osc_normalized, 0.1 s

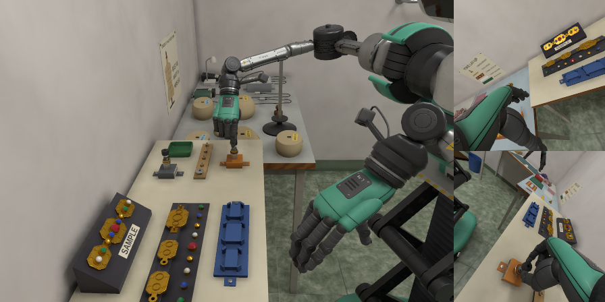R 464 -398 903, -1 0 -100, 39 92 0, 8, tips 16 31 124, 15 63 126, 7 43 74, -9 40 66, -21 39 60. L 457 180 993, 0 0 -100, -100 0 0, 96, tips 15 12 123, 21 -106 124, 4 -106 125, -12 -107 122, -28 -104 102. Base. Camera 696 551 1388, -19 -86 -47, -97 24 -5

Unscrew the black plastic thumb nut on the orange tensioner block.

[-0.001, 0.001, 0.003, 0.003, 0.005, 0.325, 0.89, 0.000, 0.000, 0.000, -0.001, 0.007, -0.002, 0.000, 0.000, 0.000, 0.000, 0.000, 0.000, 0.000, 0.000, 0.000, 0.000, 0.000, 0.000, 0.000, 0.000, 0.000, -1.00, 0.000, 0.000, 0.000, 0.000, 0.000, 0.000, 0.000, 0.000, 0.000, 0.000, 0.000, 0.000, 0.000, 0.000, 0.000, 0.000, 0.000, 0.000]
